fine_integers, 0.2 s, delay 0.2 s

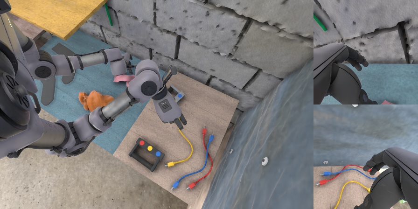R 383 -250 287, 25 0 -97, -11 -99 -2, 82, tips 15 -2 125, 25 94 126, 5 96 125, -11 40 66, -27 38 60. L 400 230 51, 21 9 -97, -40 -90 -17, 81, tips 15 2 125, 25 -94 126, 5 -95 125, -11 -40 66, -27 -38 60. Base. Camera 196 -419 917, 21 35 -91, 84 -54 -2
38264,-24986,28689,-31019,1684,-4015,8171,1517,-177,12456,2482,9416,12556,500,9572,12527,-1127,3985,6649,-2703,3754,5965,40031,23003,5099,-29256,6433,-2808,8142,1517,177,12456,2482,-9416,12556,500,-9514,12526,-1127,-3978,6637,-2703,-3756,5964,0,0,0

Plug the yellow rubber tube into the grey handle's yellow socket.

38821,-27473,26386,-31833,-556,-8097,4955,1523,1591,12451,2323,7692,12563,500,7772,12529,-1113,3939,6724,-2695,3743,5957,41349,24176,5768,-26416,8577,-5061,4936,1523,-1591,12451,2323,-7692,12563,500,-7737,12528,-1112,-3925,6714,-2695,-3745,5956,21,0,-2
